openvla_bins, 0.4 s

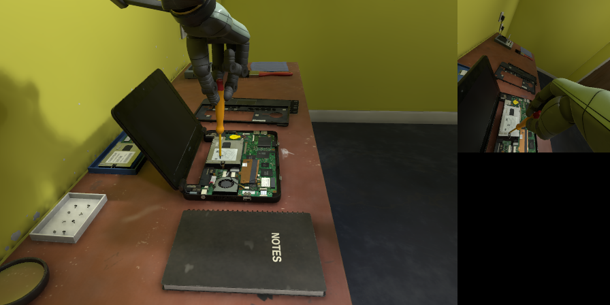R -20 -108 589, 6 84 53, 51 -49 71, 3, tips 20 45 148, 31 66 149, 8 69 150, -14 52 67. Camera 359, -4 -87 -49

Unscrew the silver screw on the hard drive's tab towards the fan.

127 127 129 130 204 171 0 128 128 128 128 128 128 128 128 128 128 128 128
